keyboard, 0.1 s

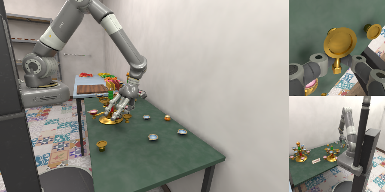R -102 315 700, -27 95 -16, -54 -29 -79, 5, tips 0 -15 175, 30 103 173, 0 13 178, -30 95 176. Base. Camera 455, 1 28 96, 100 -5 0

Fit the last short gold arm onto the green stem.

> a9 r6 w25 q3 x5
